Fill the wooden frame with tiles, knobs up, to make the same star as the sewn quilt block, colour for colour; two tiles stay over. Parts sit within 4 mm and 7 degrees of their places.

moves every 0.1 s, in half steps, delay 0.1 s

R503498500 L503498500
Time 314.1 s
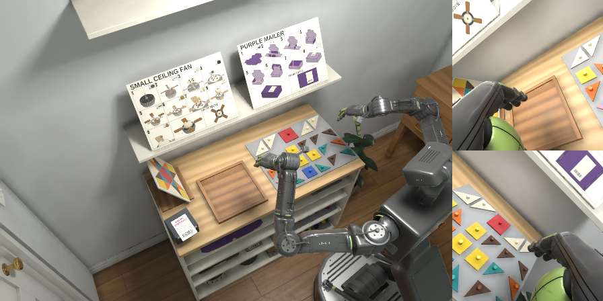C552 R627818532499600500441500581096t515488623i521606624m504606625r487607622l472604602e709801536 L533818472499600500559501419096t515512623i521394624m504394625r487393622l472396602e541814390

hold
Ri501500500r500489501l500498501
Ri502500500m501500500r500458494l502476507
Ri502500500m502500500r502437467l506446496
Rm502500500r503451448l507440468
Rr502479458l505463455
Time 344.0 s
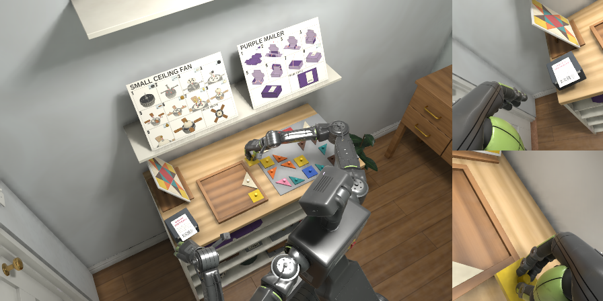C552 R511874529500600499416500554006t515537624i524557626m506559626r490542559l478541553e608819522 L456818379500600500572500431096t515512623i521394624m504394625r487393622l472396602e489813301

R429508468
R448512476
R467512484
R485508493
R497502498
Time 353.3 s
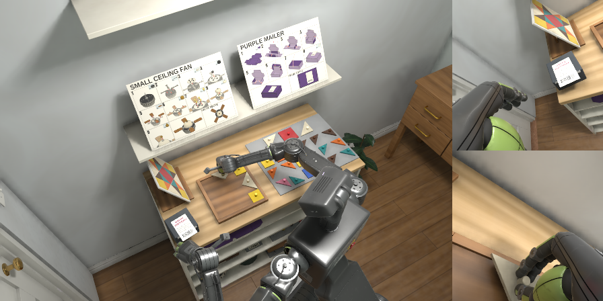C552 R477880515499600500470500595007t515534625i524554625m506556625r490541560l479541555e562823502 L456818378500600500572500431096t515512623i521394624m504394625r487393622l472396602e489813301

R502514501
R500508503
R500506503
R502504501
hold
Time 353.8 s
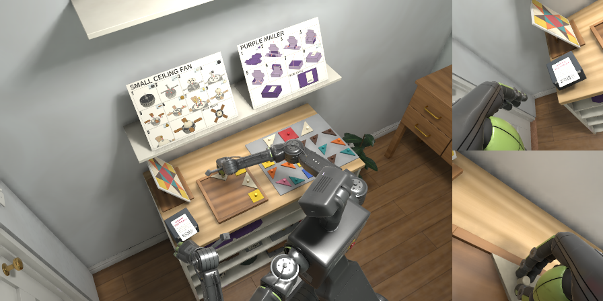C552 R477884515499600500469499595007t515534625i524554625m506556625r490541560l479541555e561825502 L456818378500600500572500431096t515512623i521394624m504394625r487393622l472396602e489813301

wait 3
R503500502
hold
hold
R504498501t499504499i500499500m500498499
R504496501t500501500i500499500m500499500
Rt500499500i500501500m500501500
Rt500497500i500503500m500503500
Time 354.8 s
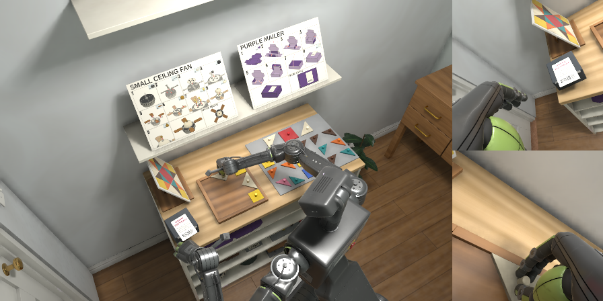C552 R477884516499600500469499595008t515533625i524554626m506557625r490541560l479541555e562825502 L456818379500600500572500431096t515512623i521394624m504394625r487393622l472396602e489813301

R503492500t500495500i500506500m500505500
R503484500t500493500i500510500m500508500r500500502l500500502
R504470501t500497500m500506500r500499504
R512460504500498500500r500499504e510476510
R539460512498488499500l500500502e540472533
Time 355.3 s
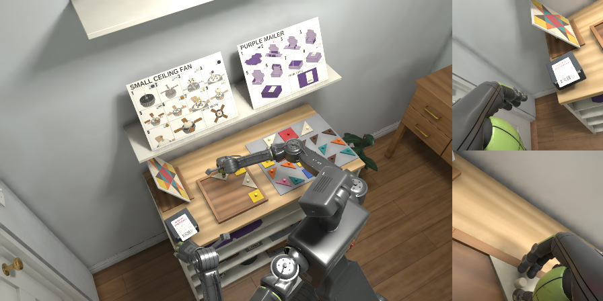C552 R477881516498600500469499595023t515527625i524564625m506565625r490541562l478540556e562824503 L456818379500600500572500430096t515512623i521394624m504394625r487393622l472396602e489813301

R567466524498480499500r500500502e574472554
R593480533500472500500
R608488537500466500500l500499501
R618492540498462499500
R622498541498460499500
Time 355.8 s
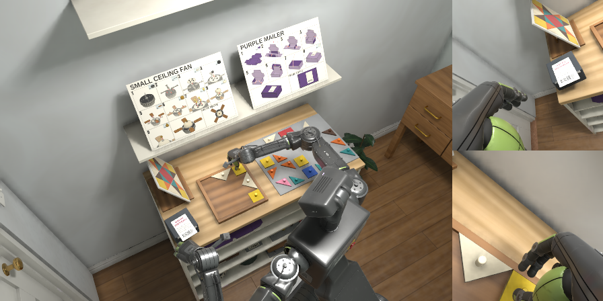C552 R499874524499600501447499585023t515528625i524565626m506566625r490540566l478540559e592818519 L457818379500600500572500431096t515512623i521394624m504394625r487393622l472396602e489813301

R621504540498462499500l501500501e644494522
R614506539498464499500
R600510534498468499500l501500501
R587518528498472499500
R564522521500480500500
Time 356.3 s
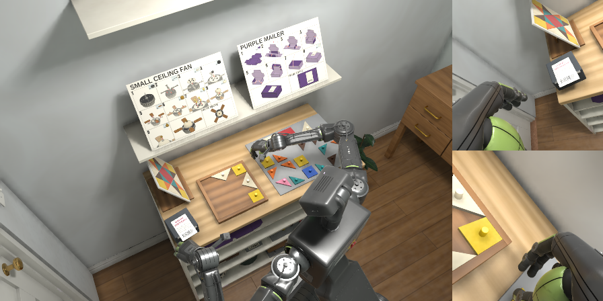C552 R526875533500600500424500565023t515528625i524565626m506566625r490540566l479540560e621818522 L457818379500600500572500430096t515512623i521394624m504394625r487393622l472396602e489812300

R543526516500486500500
R522516507
hold
R501500498
hold
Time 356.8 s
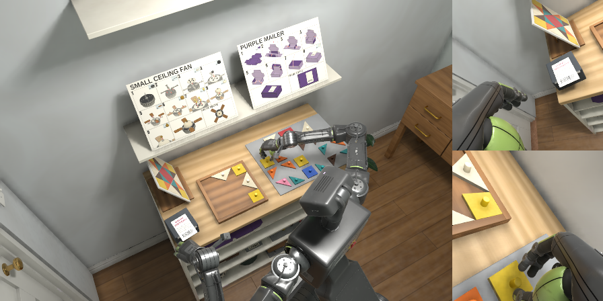C552 R536880537499600500417500556023t515528625i524565626m506566625r490540566l479539560e632819520 L457818379500600500572500431096t515512623i521394624m504394625r487393622l472396602e489813300

R500502500t500506500i500494500m501495500
R500512500
R500522500t500506500i500494500m500495500
R502524501t500506500i500494500m500495500
R502520501t500506500i500494500m500495500
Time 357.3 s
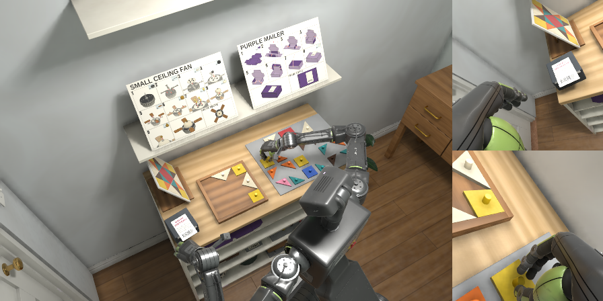C552 R536883537500600500417500556011t515534625i524559626m506560625r490540566l479539560e632821520 L457818379500600500572500431096t515512623i521394624m504394625r487393622l472396602e489813300

R503512500t500502500m500495500
Rt500505498i499497499m500499499
Rt501509497i498496498m500497498r500500498l500500498
Rr500500497
Rl501500497
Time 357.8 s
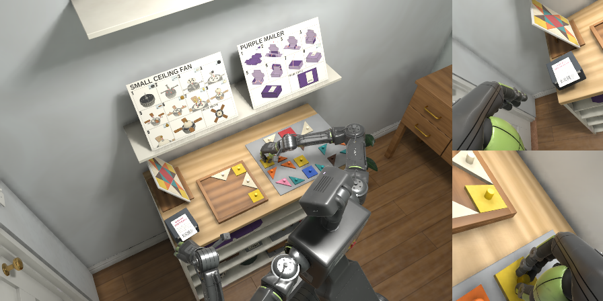C552 R536886537500600500417500556006t515536625i524556626m507558625r490540564l479540558e631822520 L457818379500600500572500431096t515512623i521394624m504394625r487393622l472396602e489813300

Rt501507498r500500497
Rr500500497l501500498
Rl500500498
R500496500r500501497l500500498
R500476500
R497452498l500501498
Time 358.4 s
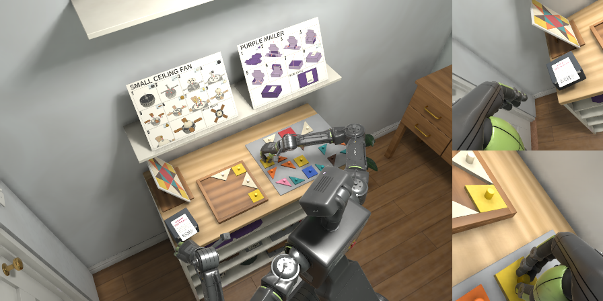C552 R536886537500600500417500556006t515536625i524556626m507558625r490540560l479540555e631822520 L457818379500600500572500431096t515512623i521394624m504394625r487393622l472396602e489813300

R479446489e481478505
R453454476r500501499e457478510
R426468468
R408480462
R397490457
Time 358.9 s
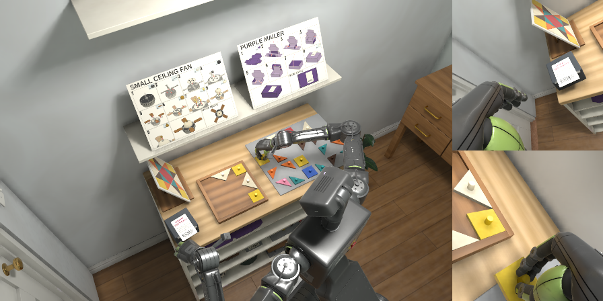C552 R524874531500600500417500556006t515536625i524556626m507558625r490542558l478541553e618817522 L457818378500600500572500431096t515512623i521394624m504394625r487393622l472396602e489813301

R391492452e388496498
R388494449e381496487
R388496449e380500476
R389498451502500501500e386502468
R391498452
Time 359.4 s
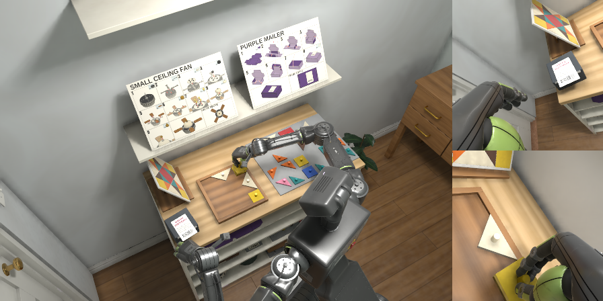C552 R493873518500600499417501556006t515536625i524556626m507558625r490542558l478541553e586817517 L456818379500600500572500431096t515512623i521394624m504394625r487393622l472396602e489813301

R395502453
R401502455
R412504460
R426508468
R446512479502502501500e446506451
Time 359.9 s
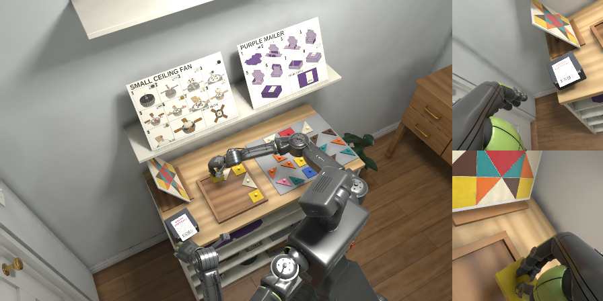C552 R466874506501600499417501556006t515536625i524556626m507558625r490542558l478541553e561820502 L456818378500600500572500431096t515512623i521394624m504394625r487393622l472396602e489813301

R465512486 Le501500498
R483506492
hold
hold
hold
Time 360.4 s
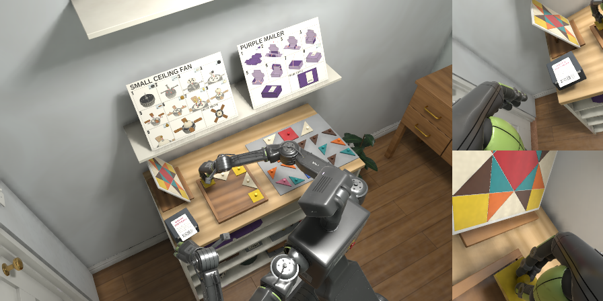C552 R459877503500600500418500557006t515536625i524556626m507558625r490542558l478541553e556821497 L456818379500600500572500430096t515512623i521394624m504394625r487393622l472396602e489813301

R503510502500498503500
R503522502502496504500
R503526502
R502520501
R499510502
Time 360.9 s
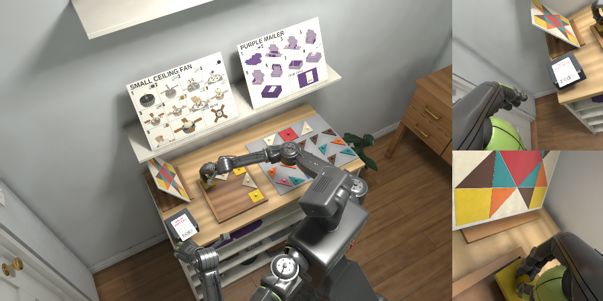C552 R459881503499600501417499556006t515536625i524556626m507558625r490542558l478541553e557823498 L456818379500600500572500431096t515512623i521394624m504394625r487393622l472396602e489813301

R496504502
R496502502
hold
R502502501
R503504502
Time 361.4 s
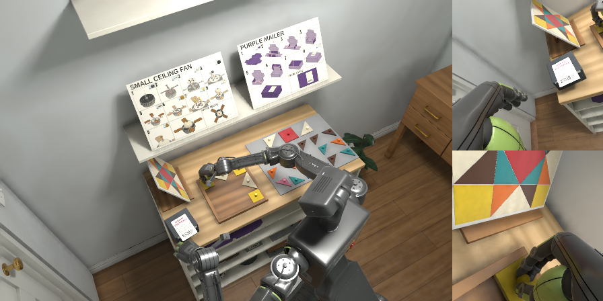C552 R458883504499600501417499556006t515536625i524556626m507558625r490542558l478541553e555825496 L456818378500600500572500431096t515512623i521394624m504394625r487393622l472396602e489813301

hold
hold
hold
R503498500t500504499i500498499m500498499
R503500500t501500500i500500501m500499500
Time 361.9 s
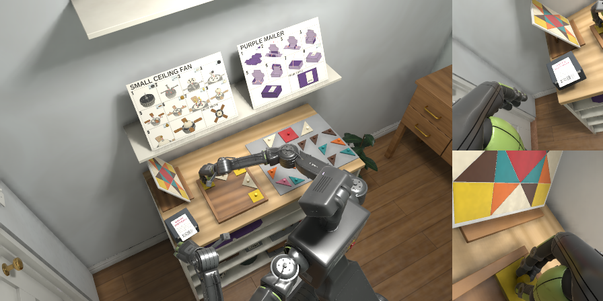C552 R458884504499600501417499556006t515536625i524556626m507558625r490542558l478541553e555825496 L456818378500600500572500431096t515512623i521394624m504394625r487393622l472396602e489813301

R503498500t500498500i500502500m500502500
R503496500t500496500i500504500m500504500
R503492500t500492499i500510499m500509499r500500502l500500502
R502484501m500507500r500500503l501498503
R505470504t500496500i499504500m500503500r500500504l501498503
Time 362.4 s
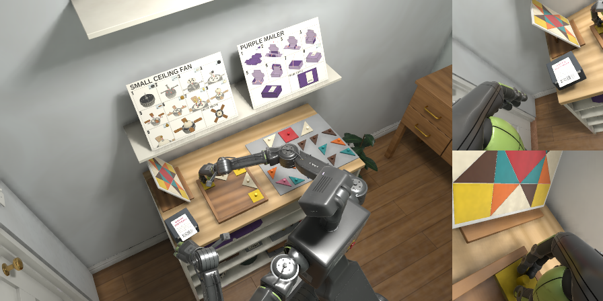C552 R458883504499600501417499556020t515530624i524564626m507565625r490541559l478540554e555825496 L456818379500600500572500431096t515512623i521394624m504394625r487393622l472396602e489813301

R512460507r500500503l501498503
R533460523i500499500l500500502
R556466545500498500500t500501500r500500502l500500502
R577478564498498499500r500500502e573484559
R590488574498498499500l500500501e585484560
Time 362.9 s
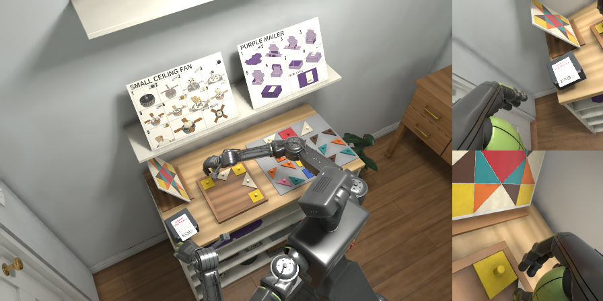C552 R469874513499600501417499555023t515528625i524565626m507566625r490541564l479538558e567820507 L456818379500600500572500430096t515512623i521394624m504394625r487393622l472396602e489812301

R599494581498496499500r500499501l500501501
R604498582r500499501
R604494585r500499501
R606498586498498499500e597500531
R606500586498496499500e593496523
